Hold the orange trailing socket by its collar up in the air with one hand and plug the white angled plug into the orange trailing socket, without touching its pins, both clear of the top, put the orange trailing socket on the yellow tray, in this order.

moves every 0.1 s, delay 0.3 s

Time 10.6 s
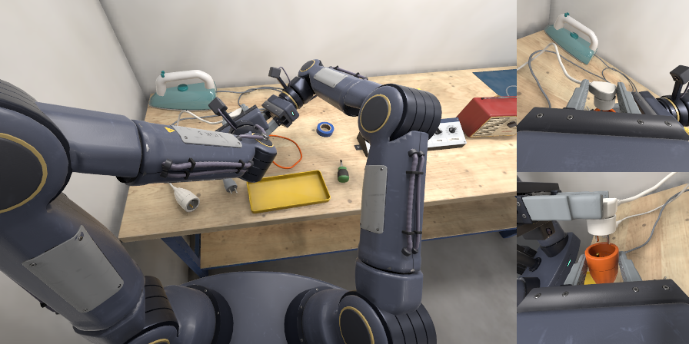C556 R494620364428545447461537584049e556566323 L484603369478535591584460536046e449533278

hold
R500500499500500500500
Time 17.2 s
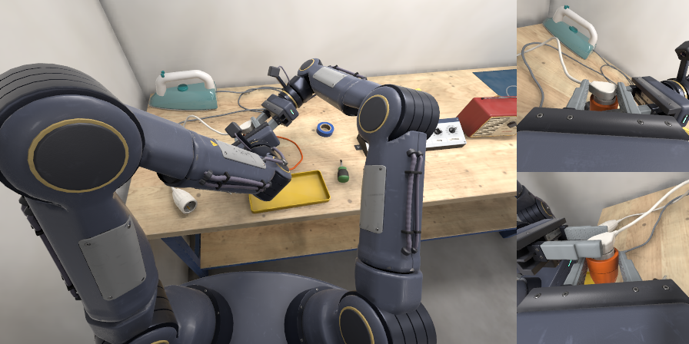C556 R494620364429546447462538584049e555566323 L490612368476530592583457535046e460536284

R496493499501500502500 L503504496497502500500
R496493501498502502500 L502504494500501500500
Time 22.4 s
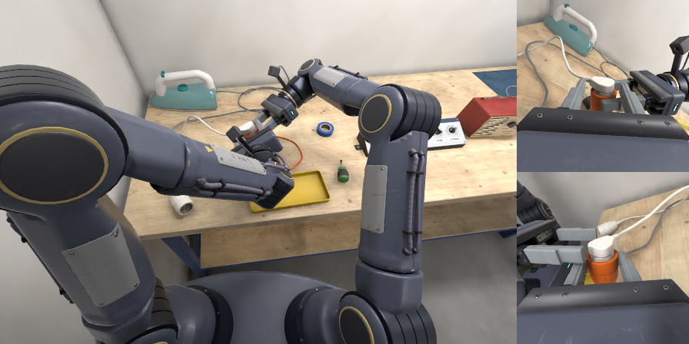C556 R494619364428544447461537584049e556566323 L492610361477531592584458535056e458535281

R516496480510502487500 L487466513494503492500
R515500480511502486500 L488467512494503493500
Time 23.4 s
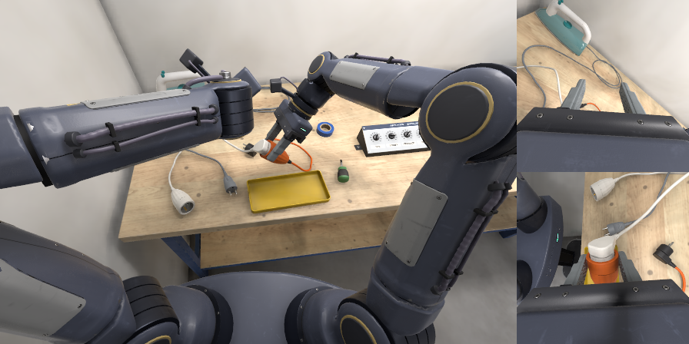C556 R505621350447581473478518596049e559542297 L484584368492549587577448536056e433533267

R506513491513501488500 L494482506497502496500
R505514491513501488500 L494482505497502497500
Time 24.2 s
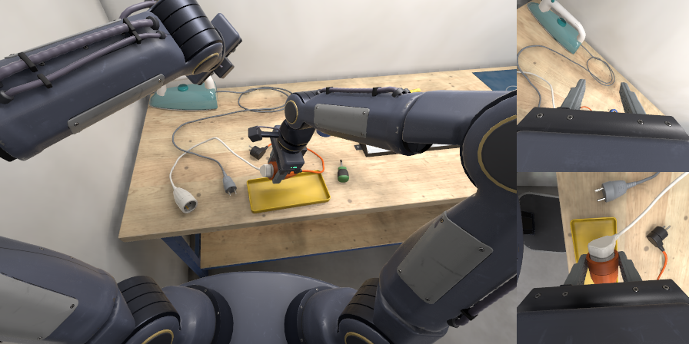C556 R510633343480598509480487597049e557534280 L478568375502558582573443538056e429533265

R502517496512501490500 L494481506497501496500
R501515496507500493500 L493479507497502495500
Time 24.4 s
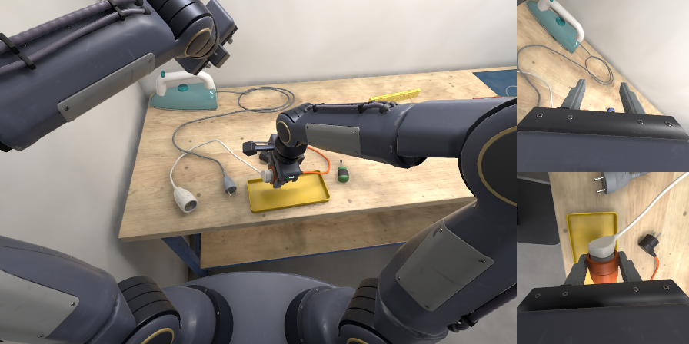C556 R511636342488597519478479595049e554533277 L477565376505560580572442539056e429534265

R501510497 L494481506497502496500
R501505498 L497489503498501498500
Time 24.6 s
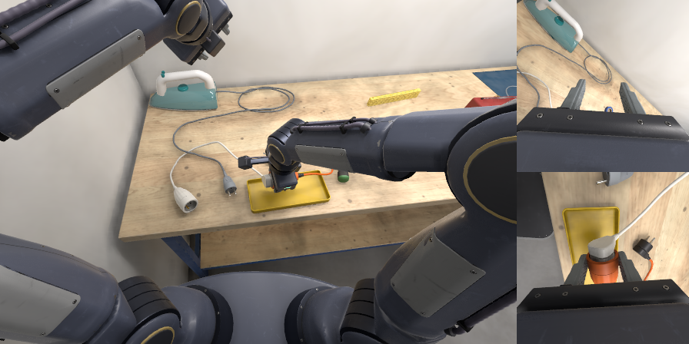C556 R511640341496596529477471593049e548533275 L476561378507561579571441539056e429534266

L500496500
R501499499501500500500
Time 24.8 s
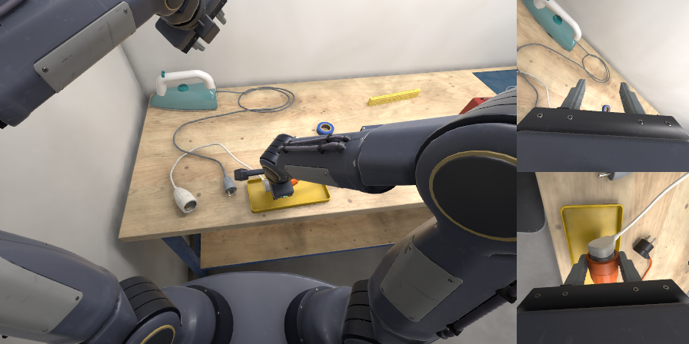C556 R511643340501594535475467591049e543533274 L474557379511563577569440540056e429534267

R501499499
hold
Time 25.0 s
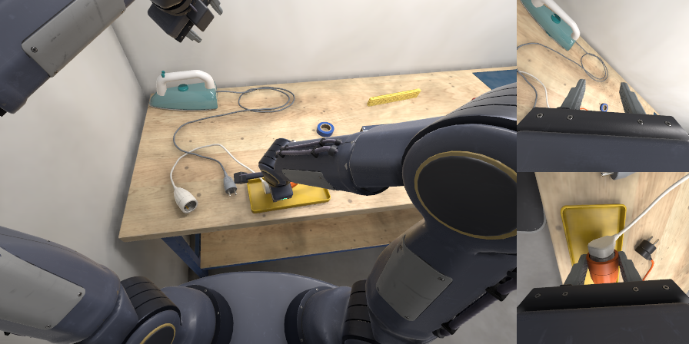C556 R511645340501594535475467591049e541533274 L473554380512564576568439540056e430534269

hold
hold
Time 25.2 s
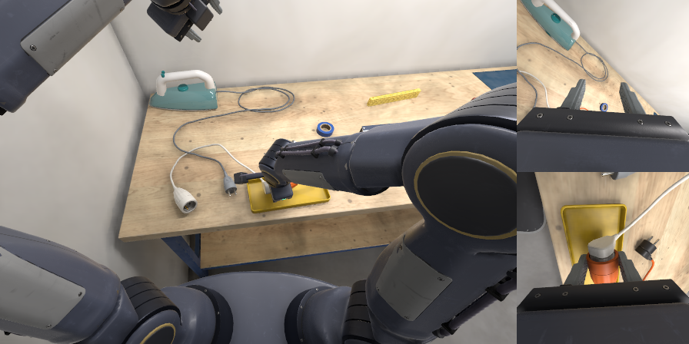C556 R511645340501594535475466591049e541533274 L473554380512564576568439540056e430534269

R500501499
R501508499500501499500
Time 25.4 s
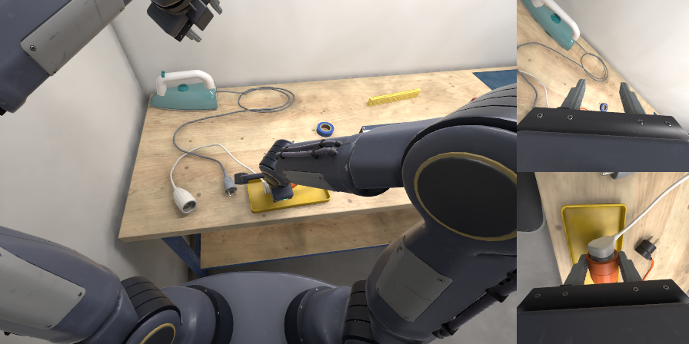C556 R511645340501593536475466591049e541533274 L473554380512564576568439540056e430534269

R502516500
R501517500
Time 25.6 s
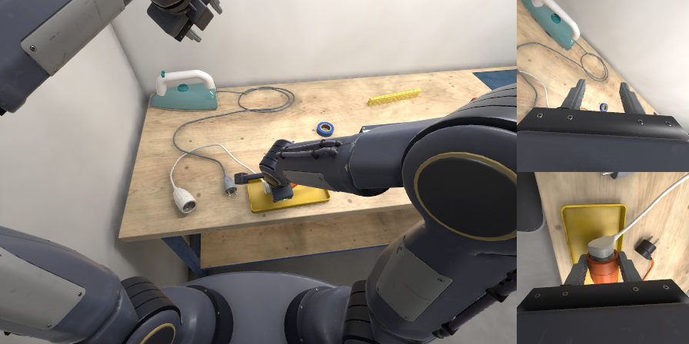C556 R511645340501593536475466591049e541533274 L473554380512564576568439540056e430534269

R501515499
R500510498
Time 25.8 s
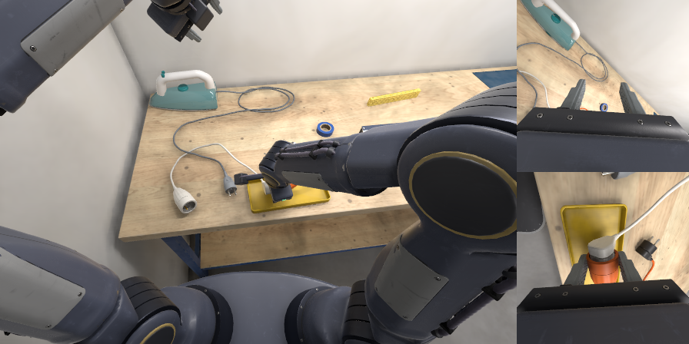C556 R511646340501593536475466591049e540533275 L473554380512564576568439540056e430534269

R501507498499500500512
hold
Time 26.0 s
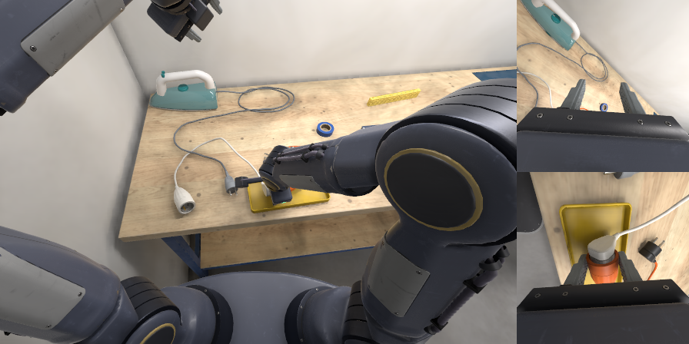C556 R512650341502593536476465591050e536534277 L473554380512564576568439540056e430534269

hold
hold
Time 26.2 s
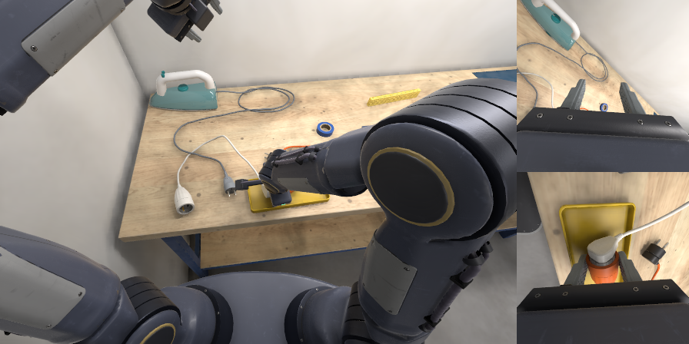C556 R512652341502593536476465591049e534535278 L473554380512564576568439540056e430534269

L501499499
hold
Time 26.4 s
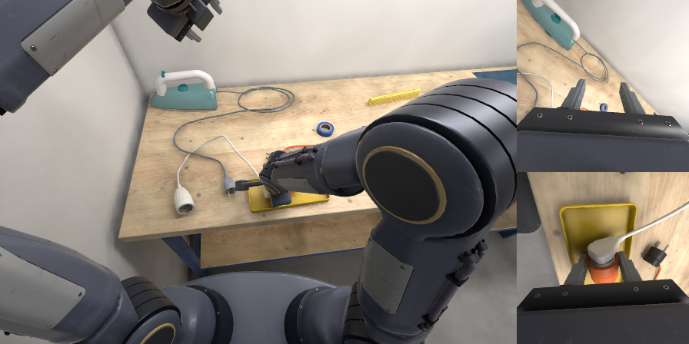C556 R512653340502593536476465591049e534535278 L473554380512564576568439540056e430534269

hold
hold
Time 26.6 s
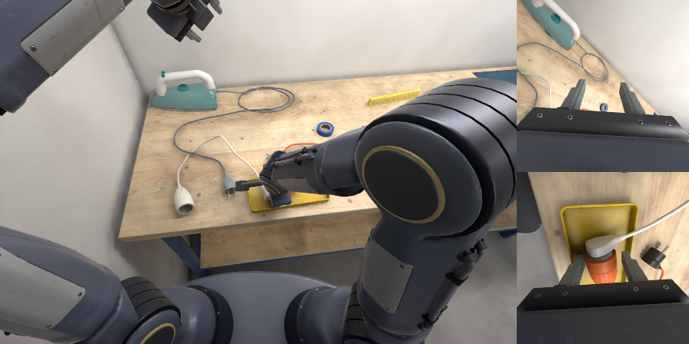C556 R512653340502593536476466591061e534535278 L473554380512564576568439540056e430534269

R500492497
R501484493
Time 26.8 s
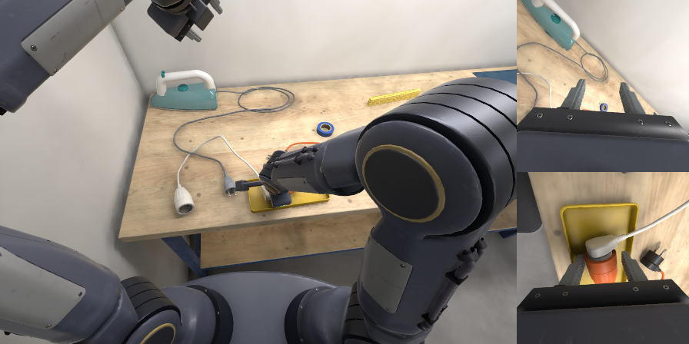C556 R512653340502593535476466591061e534535278 L473554380512564576568439540056e430534269

R501473489
R502466487
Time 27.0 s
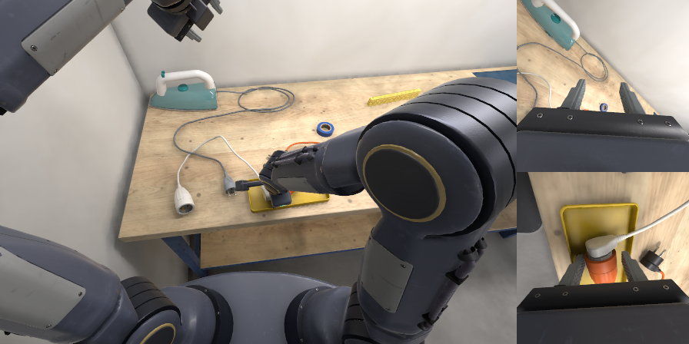C556 R512653340502594535476466591061e534535278 L473554380512564576568439540056e430534269

R502460485
R502457483
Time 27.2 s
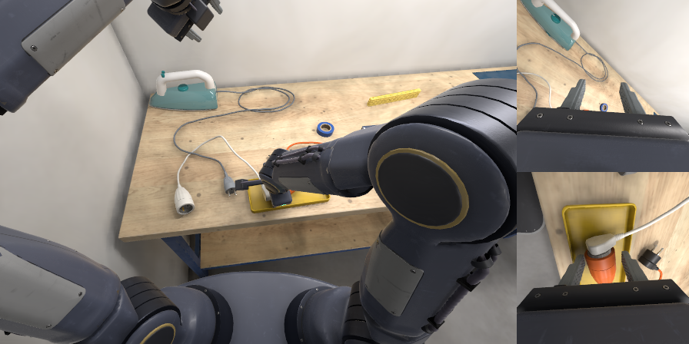C556 R512650339502594535476466591061e537534276 L473554380512564576568439540056e430534269

R501457478
R501461474
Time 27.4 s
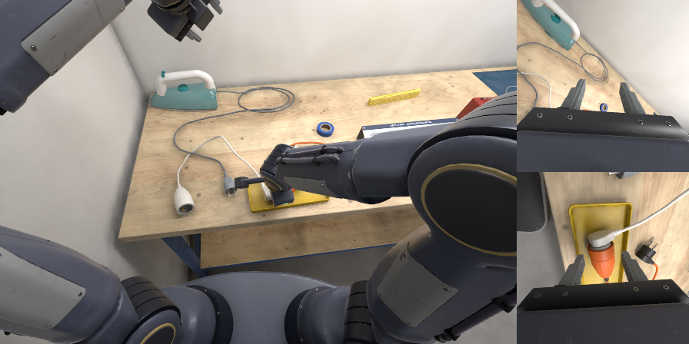C556 R512643337502593536476466591061e543532271 L473554380512564576568439540056e430534269

R500476481
R500491492
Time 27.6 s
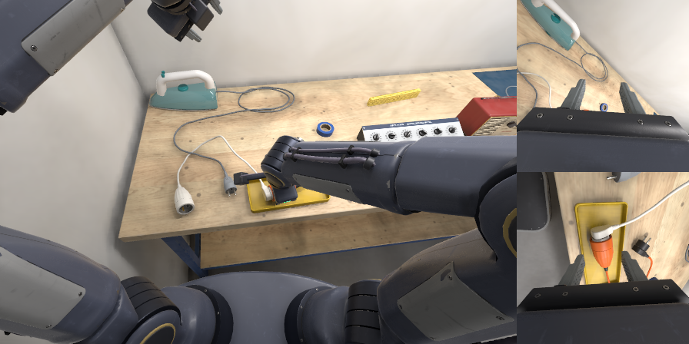C556 R512634333501593536476466591061e552531265 L473554380512564576568439540056e430534269

hold
hold
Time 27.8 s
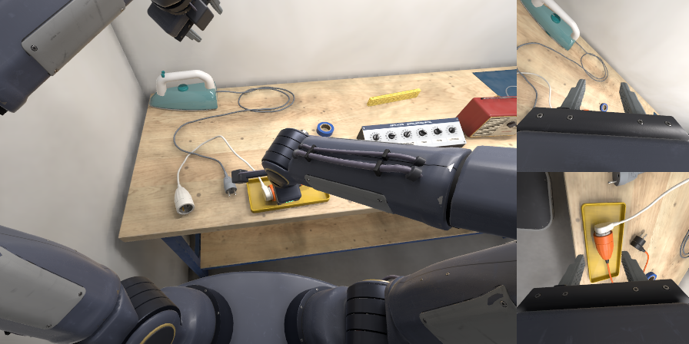C556 R513625328501593536476466591061e560531260 L473554380512564576568439540056e430534269

hold
hold
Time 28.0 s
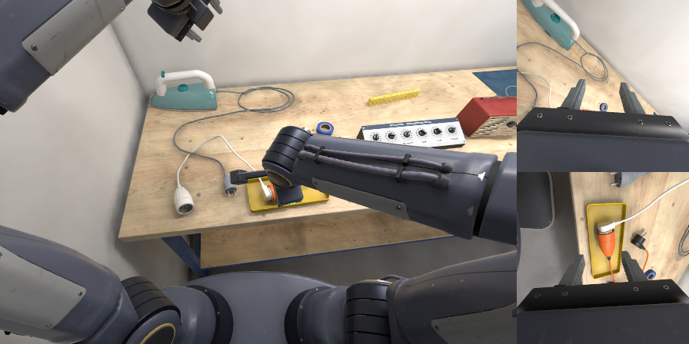C556 R512623326501593536476466591061e563531259 L473554381512564576568439540056e430534269

hold
hold
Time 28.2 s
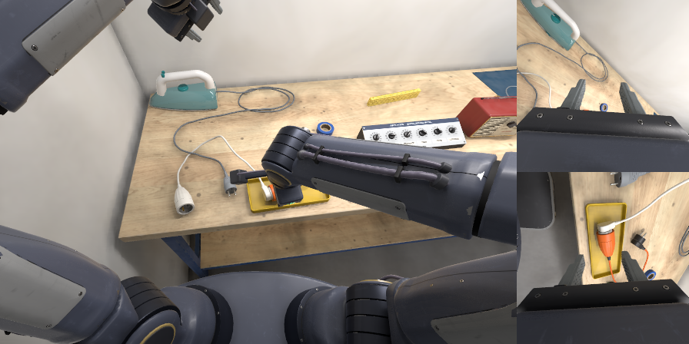C556 R512623326502593536476466591061e563531259 L473554381512564576568439540056e430534269

hold
hold
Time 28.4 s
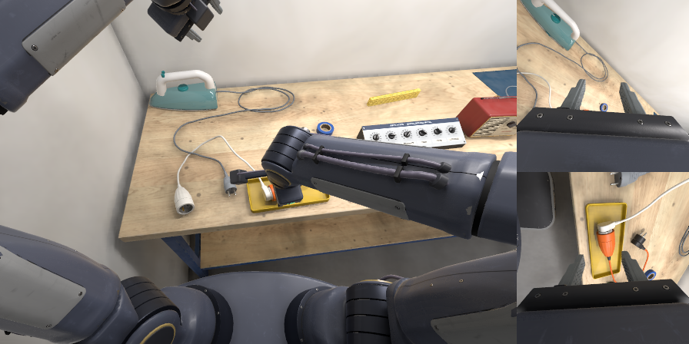C556 R512623326502593535476466591061e563531259 L473554381512564576568439540056e430534269

hold
hold
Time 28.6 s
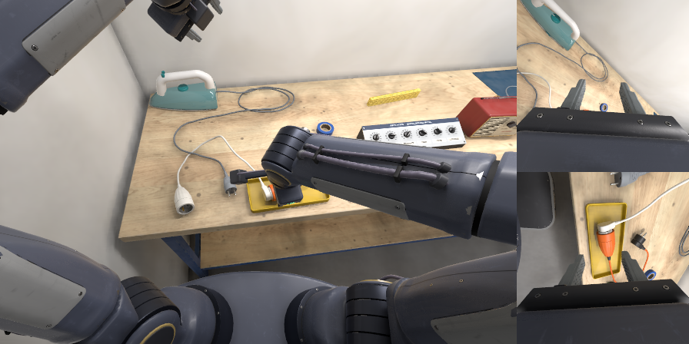C556 R512623326502593535476466591061e563531259 L473554381512564576568439540056e430534269

hold
hold
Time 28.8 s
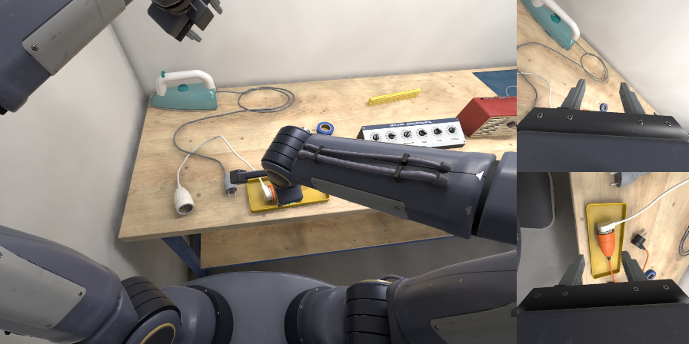C556 R512623326502593535476466591061e563531259 L473554381512564576568439540056e430534269

done
